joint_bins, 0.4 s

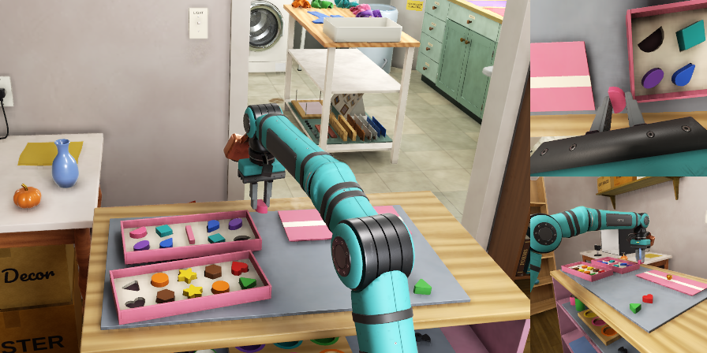R joints -18 26 65 0 88 -1, 878 259 77, 1 0 -100, -32 95 0, 24. Base. Camera -559 338 852, 90 -5 -44, -4 -100 4

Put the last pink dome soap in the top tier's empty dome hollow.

123 121 136 128 128 186 35 128 128 128
